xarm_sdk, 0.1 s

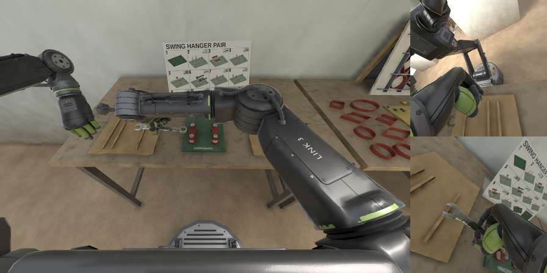R 478 187 56, 1 -2 -100, 100 -6 1, 4, tips 18 32 107, 18 60 108, 6 43 70, -10 40 63, -21 40 57. L 406 401 96, 1 0 -100, 91 41 1, 0, tips 21 -44 80, 17 -48 124, 6 -44 74, -10 -40 66, -23 -39 60. Base. Head 0 50. Camera 100 3 461, 64 0 -77, 0 -100 0
right.set_servo_cartesian([477.9, 187.0, 56.1, 179.5, 1.2, 86.4])
right.set_gripper_position(36)
right.move_thumb(17.7, 32.4, 106.8)
right.move_index(18.2, 59.6, 108.5)
right.move_middle(6.3, 43.4, 70.4)
right.move_ring(-10.0, 40.2, 63.1)
right.move_little(-21.4, 39.6, 57.2)
left.set_servo_cartesian([406.4, 401.2, 95.7, 179.6, 0.3, 114.2])
left.set_gripper_position(0)
left.move_thumb(21.5, -44.2, 80.4)
left.move_index(17.2, -48.0, 124.5)
left.move_middle(6.0, -43.5, 74.4)
left.move_ring(-10.0, -40.3, 66.1)
left.move_little(-22.6, -38.7, 59.6)
base.move(0.0, 0.0, 0.0)
head.move(0.0, 49.9)

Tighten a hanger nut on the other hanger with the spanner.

right.set_servo_cartesian([477.4, 187.3, 36.7, 179.2, 0.9, 86.4])
right.set_gripper_position(0)
right.move_thumb(17.8, 36.5, 104.7)
right.move_index(18.8, 55.2, 105.9)
right.move_middle(6.3, 43.4, 70.6)
right.move_ring(-10.1, 40.2, 63.1)
right.move_little(-21.1, 39.7, 57.3)
left.set_servo_cartesian([406.2, 401.4, 96.3, 179.7, 0.3, 114.2])
left.move_thumb(21.5, -44.3, 80.5)
left.move_index(17.1, -47.5, 124.7)
left.move_middle(6.0, -42.8, 74.4)
left.move_ring(-10.0, -40.3, 66.0)
left.move_little(-22.6, -38.7, 59.5)
base.move(0.1, -0.1, 0.0)
